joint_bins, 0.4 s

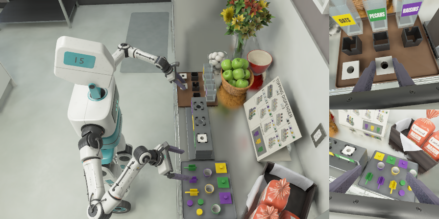R joints 42 75 -14 127 74 -81 30, 496 -329 1145, 71 14 -69, 20 -98 0, 128. L joints 43 71 -44 115 56 -68 40, 536 359 962, 57 -1 -82, -1 -100 0, 48. Torso joints 396. Base. Camera 435 -870 2283, -2 61 -79, 100 -2 -4

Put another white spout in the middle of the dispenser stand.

128 128 128 128 128 128 128 255 153 105 131 142 127 84 143 77 128 128 128 128
